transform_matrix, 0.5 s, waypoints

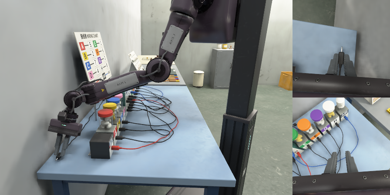R 496 -223 284, 53 0 -85, 0 -100 0, 20. L 354 662 27, -8 43 -90, 79 58 20, 13. Base. Camera -316 958 462, 60 -73 -31, -77 -63 0
right matrix: 0.846 0.004 0.533 0.496 0.005 -1.000 0.000 -0.223 0.533 0.002 -0.846 0.284; gripper: 0.020
left matrix: -0.607 0.791 -0.080 0.354 0.695 0.577 0.428 0.662 0.385 0.204 -0.900 0.027; gripper: 0.013
base: 0.000 0.000 0.000

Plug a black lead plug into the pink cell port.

right matrix: 0.846 0.004 0.534 0.496 0.005 -1.000 0.001 -0.223 0.534 0.002 -0.846 0.284
left matrix: -0.542 0.836 -0.087 0.350 0.721 0.515 0.463 0.669 0.432 0.189 -0.882 0.084; gripper: 0.000
